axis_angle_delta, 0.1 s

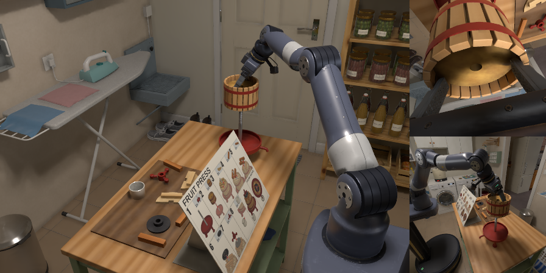R 564 -493 358, 50 -2 -86, 2 100 -1, 99. Base. Camera 114 795 942, 37 -77 -52, -91 -42 -3

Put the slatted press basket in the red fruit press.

position: -0.2 0.1 -0.1; rotation: -0.14 -0.99 0.00 0.2; gripper: 11.0
base: 0.0 0.0 0.0
